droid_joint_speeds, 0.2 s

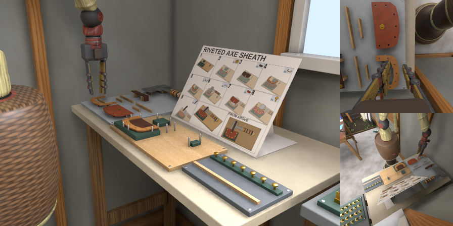R joints -31 15 34 99 -1 31 125, 466 260 78, -1 -1 -100, -100 6 0, 33. Torso joints 284. Base. Camera -28 -859 371, 58 75 -32, 79 -61 0

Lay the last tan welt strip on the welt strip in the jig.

[-0.20, 0.24, -0.01, -0.23, 0.00, 0.00, 0.19, 0.75, 0.000, 0.000, 0.000, 0.00]
